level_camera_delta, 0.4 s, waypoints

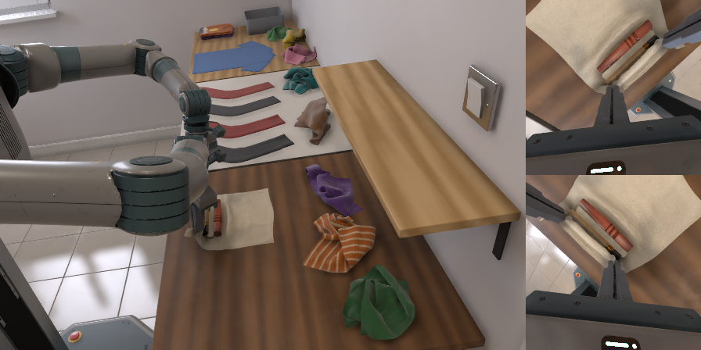R -250 716 844, -16 97 18, 60 24 -76, 2. L -265 717 1001, -12 97 -21, -44 -24 -87, 2. Base. Camera 1528, -6 56 82, 99 11 0

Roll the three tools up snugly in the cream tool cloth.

R526501502498500525498 L526501502498500525498 B500500500
